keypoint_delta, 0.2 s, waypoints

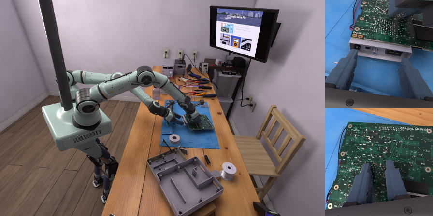R 278 696 919, 54 79 29, 44 3 -90, 24. L 158 718 930, 83 54 13, 15 0 -99, 67. Camera 755, 2 55 83, 100 -4 0

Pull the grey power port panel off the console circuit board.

R500507500498502499498502499 L512502501499499501499499501
